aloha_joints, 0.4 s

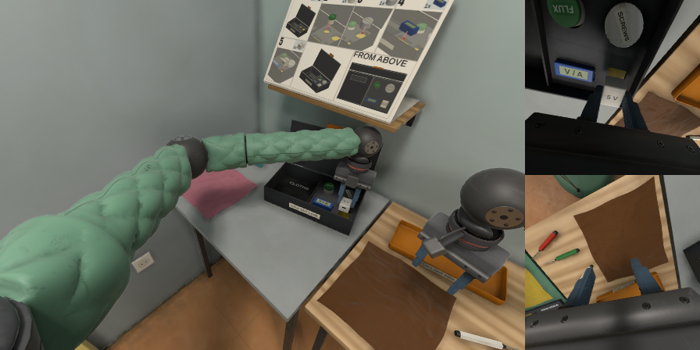R joints 96 59 -100 141 -93 84 -63, 501 -206 214, 0 0 -100, 58 82 0, 59. L joints 72 22 -81 89 82 -98 -123, 769 -32 100, -19 3 -98, -17 -99 0, 32. Torso joints 706. Base. Head 20 39. Camera 145 25 676, 72 27 -63, 35 -94 -1
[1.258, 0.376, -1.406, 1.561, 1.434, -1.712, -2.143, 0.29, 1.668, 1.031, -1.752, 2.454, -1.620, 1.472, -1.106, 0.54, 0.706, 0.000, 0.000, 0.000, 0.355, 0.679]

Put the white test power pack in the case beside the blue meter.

[1.256, 0.371, -1.404, 1.560, 1.432, -1.708, -2.149, 0.20, 1.668, 1.031, -1.752, 2.454, -1.620, 1.471, -1.107, 0.54, 0.706, 0.000, 0.000, -0.001, 0.356, 0.676]
